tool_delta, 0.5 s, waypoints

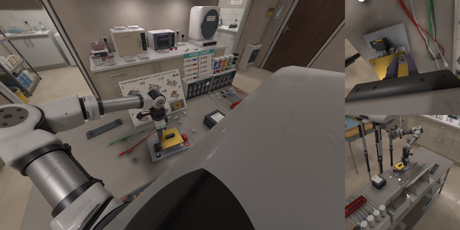R -71 508 393, -1 100 1, -35 -1 94, 22. Base. Camera 602, 0 69 72, 100 0 0

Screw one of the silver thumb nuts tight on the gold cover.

R500500504500500580495 B500500500
